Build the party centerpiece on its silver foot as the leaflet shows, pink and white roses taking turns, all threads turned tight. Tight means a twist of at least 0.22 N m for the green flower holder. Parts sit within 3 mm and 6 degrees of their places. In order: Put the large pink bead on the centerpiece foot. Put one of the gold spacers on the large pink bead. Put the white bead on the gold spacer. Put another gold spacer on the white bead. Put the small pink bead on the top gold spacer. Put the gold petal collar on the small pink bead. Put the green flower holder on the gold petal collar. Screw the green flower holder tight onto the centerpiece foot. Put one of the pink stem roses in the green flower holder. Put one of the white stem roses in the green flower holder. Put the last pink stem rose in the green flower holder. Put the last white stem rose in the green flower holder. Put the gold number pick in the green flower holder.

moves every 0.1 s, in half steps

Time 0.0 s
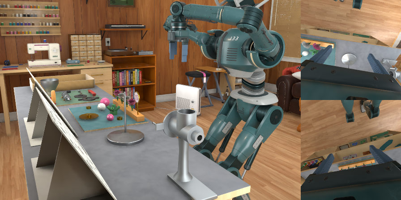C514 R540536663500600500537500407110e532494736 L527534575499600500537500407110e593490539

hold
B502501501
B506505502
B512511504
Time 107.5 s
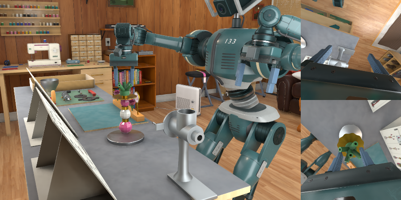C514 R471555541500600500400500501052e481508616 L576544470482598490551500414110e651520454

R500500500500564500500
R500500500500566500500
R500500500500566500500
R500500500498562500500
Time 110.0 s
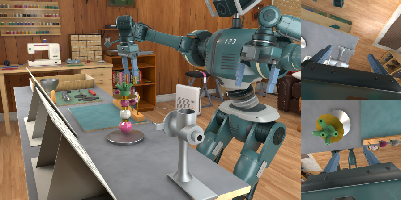C514 R477548566513599506456501590071e483504633 L576544470482598490551500414110e651520454

R517520613509604474500
R512524606504606471500
R508530598498606470500
R503532593494604471500
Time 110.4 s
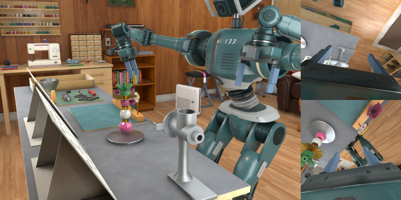C514 R480553589532594488533501595071e491511660 L576544470482598490551500414110e651520454

R498534588488602474500
R493540587485604477500
R488550590480604482500
R482560590477602486500
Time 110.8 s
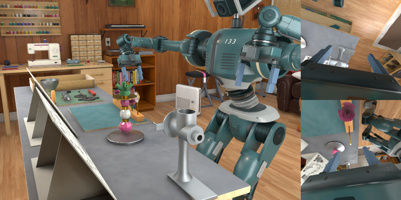C514 R478563608523585452590501544071e513522685 L576544470482598490551500414110e651520454

R480574580478590492500e632542567
R479584566481576496500e613536544
R485578536485552499500
R492564512494530499500
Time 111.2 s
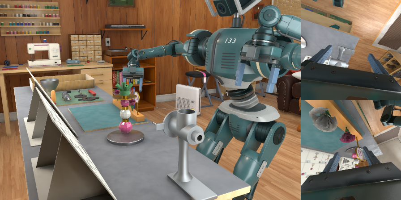C514 R474579619497577436600500496071e537529696 L576544470482598489551500414110e652520454

R496538501498514500500
hold
hold
hold
hold
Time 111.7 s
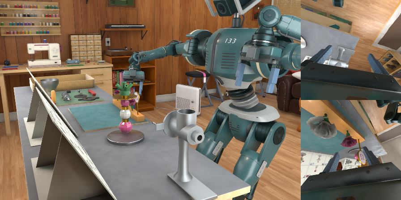C514 R474582619495577436600500492071e538529696 L576544470482598490551500414110e652520454

hold
R500500498
hold
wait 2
R499526496
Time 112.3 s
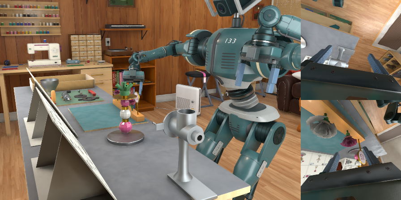C514 R474582619495577436600500492071e538529696 L576544470482598490551500414110e652520454

R498552490500498500500
R500558488
R500546490e480502494
R501526496
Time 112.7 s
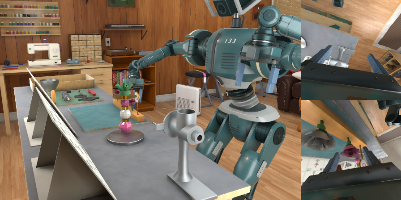C514 R473593616495577436600500493071e533528695 L576544470482598490551500414110e651520454

hold
R500500500
hold
R500500500500500500460
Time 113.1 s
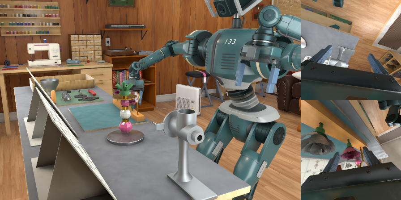C514 R474594616495577436600500493071e533529695 L576544470482598490551500414110e651520454

R500500500500500500460
R500500500500500500460
R500500500500500500460
R500500500500500500490
R500500500500500500490
R500500500500500500490
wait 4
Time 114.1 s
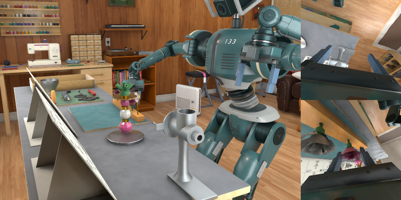C514 R474594616495577436600500493054e533529695 L576544470482598490551500414110e651520454

R500466498
R497428496
R495400485500496502500
R491386467500494502500e485502495
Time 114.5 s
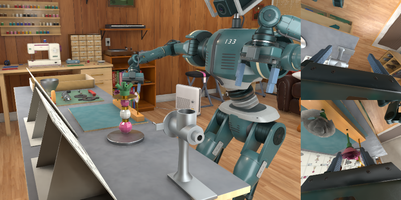C514 R473581615495577436600501494054e535528695 L576544470482598490551500414110e651520454

R486388444495492505500e463498487
R480394424490490510500e447492480
R477404409488490513500
R476414401493490514500
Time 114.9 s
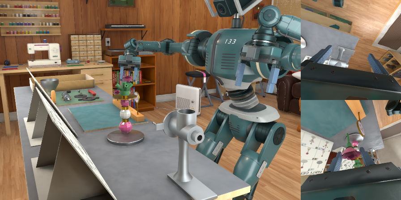C514 R469558600495573432600507500054e524526691 L576544470482598489551500414110e651520454

R479424396504490511500
R482434393518490507500
R488442390526490507500
R493448387526490509500e408428390
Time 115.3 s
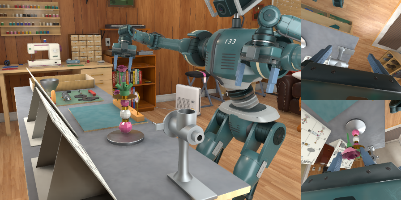C514 R465543577495580440599513509054e502516675 L576544470482598489551500414110e651520454

R503452385526490509500
R509456384528490508500
R519464384532492508500
R526470386538492504500
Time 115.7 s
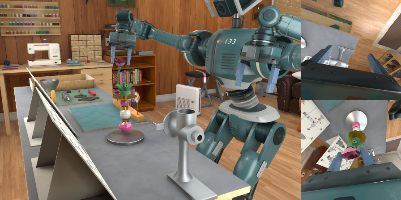C514 R467534552494591459597515519054e487500646 L576544470482598489551500414110e651520454

R534476389545492501500
R539484394549492498500
R544494397547492499500
R547504400541492500500
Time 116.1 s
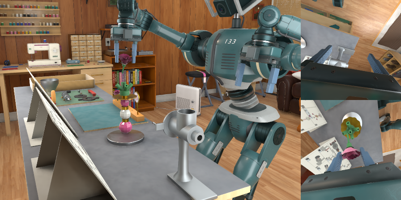C514 R475530529498600492596505529054e489489606 L576544470482598489551500414110e651520454

R535520421529492500500
R520532449516494501500
R506540480
R499540504502498502500
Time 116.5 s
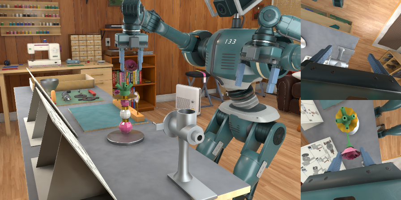C514 R480536517498600507594500534054e495491586 L576544470482598489551500414110e651520454

R496526509
hold
R500500500
hold
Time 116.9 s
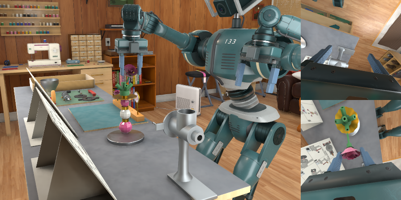C514 R480540518497600508594500534054e494492588 L576544470482598490551500414110e651520454

hold
R499502506
R499506513
R497510513
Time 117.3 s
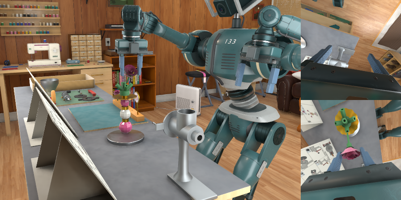C514 R480541520497600508594500534054e493492589 L576544470482598490551500414110e651520454

R496510511
R498512509
R499516506
R499514504
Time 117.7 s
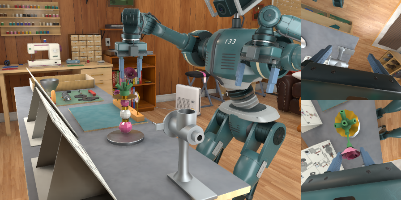C514 R479543522497600508594500534054e492493592 L576544470482598490551500414110e651520454

R497508507
R495506507
hold
hold
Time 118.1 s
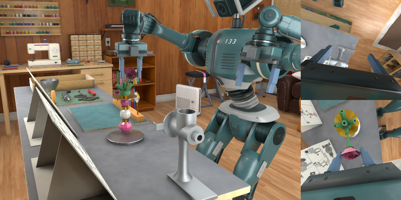C514 R479543522497600507594500534054e491493592 L577544470482598490551500414110e651520454

R502490489
R507476476
R510476478
R504490491
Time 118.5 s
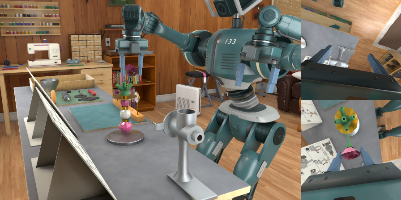C514 R481540518497600508594500534054e494492588 L576544470482598490551500414110e651520454

hold
hold
R497504507
R495508513
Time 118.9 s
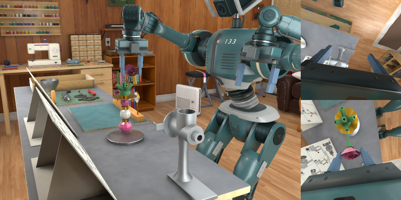C514 R480540519497600508594500534054e494492588 L576544470482598490551500414110e651520454

R495510513
R496510511e496496509
R497512507
R499514504
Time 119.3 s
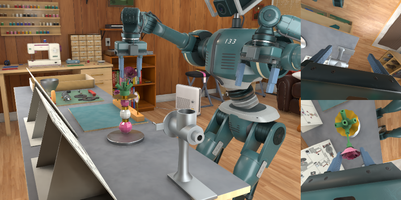C514 R479543521497600508594500534054e493492591 L576544470482598490551500414110e651520454

R499514506
R498508509
hold
hold
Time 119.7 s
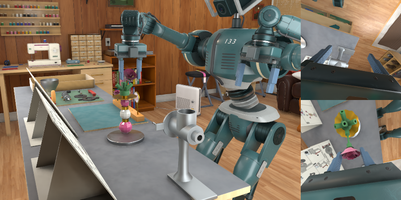C514 R479544522497600507594500534054e492493593 L576544470482598490551500414110e651520454

R498500502
hold
R498502502
R498508509
R495516515
R493520518502500500500
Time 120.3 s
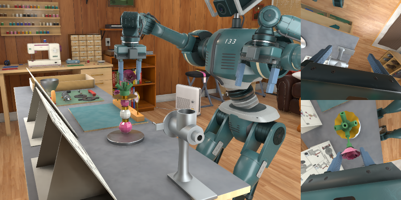C514 R478546524497600507594500534054e491493594 L576544470482598490551500414110e651520454

R495518515
R498510511
hold
hold
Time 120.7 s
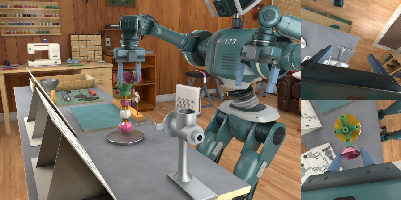C514 R477549526497600508594500534054e489494596 L576544470482598490551500414110e651520454

R498502502
R499504504
hold
hold
R500500500500500500500
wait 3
R498500502500500500515
hold
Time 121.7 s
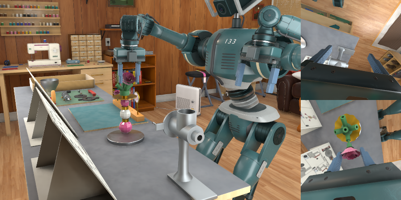C514 R477548526497600508594500534054e489494596 L576544470482598490551500414110e651520454

hold
hold
hold
hold
R500474500
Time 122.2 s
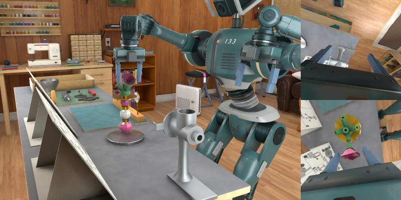C514 R477549526497600508594500534069e489494597 L576544470482598490551500414110e651520454

R501450504500502500500
R499448516500502498503
R497464535496502499500
R493480567491506498500
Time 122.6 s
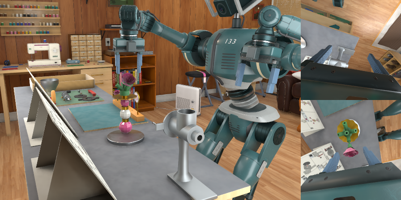C514 R477539530498600506594500533072e490490601 L576544470482598490551500414110e651520454

R491492596489508494500
R491506614484508493500
R490514620480510494500
R490520620478512494500
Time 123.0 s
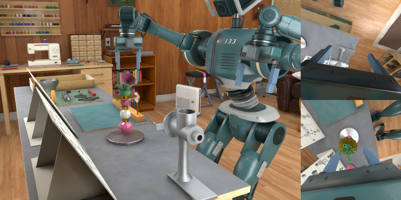C514 R475539553501600495596501527072e486493630 L576544470482598490551500414110e651520454

R490526620478512492500
R490530619478514492500
R489532617476514493500
R489534617474514495500
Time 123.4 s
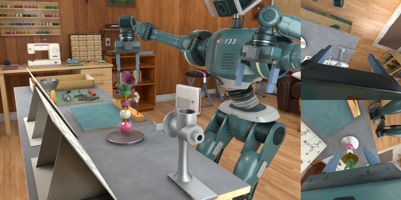C514 R473545579504597476599500517072e493506662 L576544470482598490551500414110e651520454

R487536617474514495500
R487538615475514497500
R487544615475514497500
R487546613475514499500
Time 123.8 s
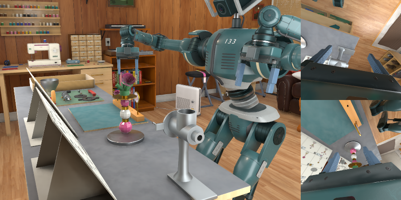C514 R470554604503590457600500506072e513522685 L576544470482598490551500414110e651520454

R486550611477514499500e601558555
R488558609479514498500e594556540
R488564602480512500500e581546526
R488572590484510501500e562534516
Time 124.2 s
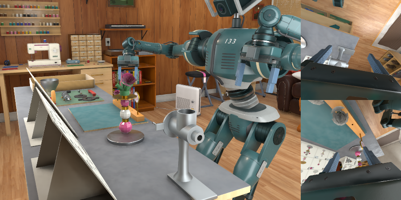C514 R467566627498581442600500496072e534533695 L576544470482598490551500414110e651520454

R491578573488508500500
R492572542492504502500
R497560515496502501500
R500534502498502500500
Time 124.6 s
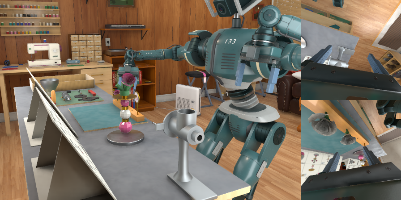C514 R466581637495577436600500493072e540536696 L576544470482598490551500414110e651520454

hold
hold
hold
R494526493e489504496
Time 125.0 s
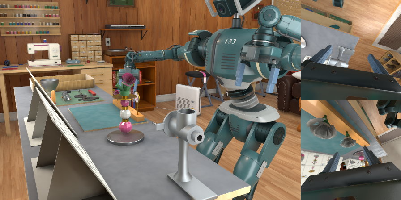C514 R466582637495577436600500492072e540536696 L576544470482598490551500414110e651520454

R493550485500498500500e483502495
R494554483e481498496
R499546486e485496497
R501528494e491498498
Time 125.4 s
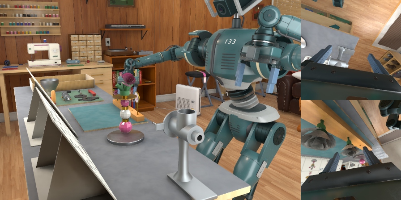C514 R465593634495577436600500493072e536536695 L576544470482598490551500414110e651520454

R500510500e498502498
hold
hold
R500500500500500500460
